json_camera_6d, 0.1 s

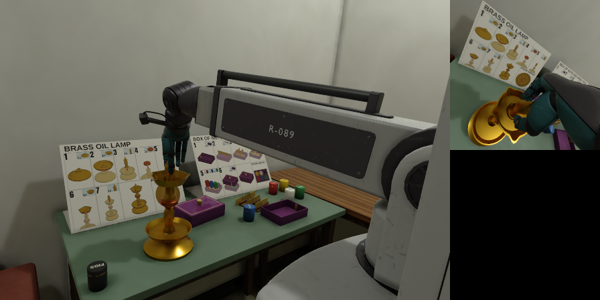R -160 47 795, -5 98 22, -30 -22 93, 37, tips 15 21 122, 21 74 123, 4 73 123, -12 74 119, -28 76 108. Base. Camera 493, 6 -97 -22
{"arm": {"position": [-0.160, 0.047, 0.795], "rotation": [-0.954, 0.020, -0.299, -0.296, -0.219, 0.930], "gripper": 0.037, "thumb": [0.015, 0.021, 0.122], "index": [0.021, 0.074, 0.123], "middle": [0.004, 0.073, 0.123], "ring": [-0.012, 0.074, 0.119], "little": [-0.028, 0.076, 0.108]}, "base": [0.000, 0.000, 0.000]}

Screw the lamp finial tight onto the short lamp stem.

{"arm": {"position": [-0.160, 0.046, 0.795], "rotation": [-0.727, 0.107, -0.678, -0.684, -0.200, 0.702], "gripper": 0.037, "thumb": [0.015, 0.022, 0.122], "index": [0.021, 0.074, 0.123], "middle": [0.004, 0.074, 0.123], "ring": [-0.012, 0.073, 0.119], "little": [-0.027, 0.075, 0.108]}, "base": [0.000, 0.000, 0.000]}
